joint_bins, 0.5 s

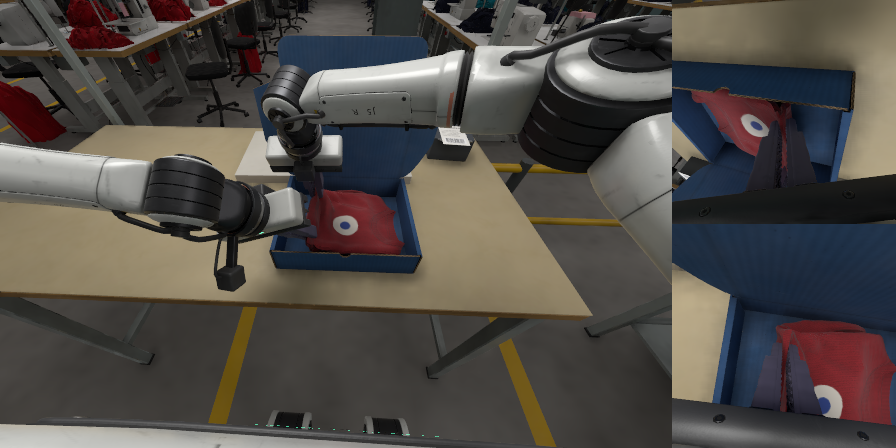R joints 104 -6 -107 67 -92 74 74, 570 71 892, 37 -4 -93, 0 -100 4, 7. L joints 102 46 -106 133 -121 59 -76, 444 75 892, 49 -33 -81, -1 92 -38, 7. Torso joints 292. Base. Head 3 49. Camera 148 4 1259, 66 3 -75, 5 -100 0

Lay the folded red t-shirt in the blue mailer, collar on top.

121 117 125 117 124 123 130 10 123 137 122 130 119 126 122 9 128 128 128 128 128 128
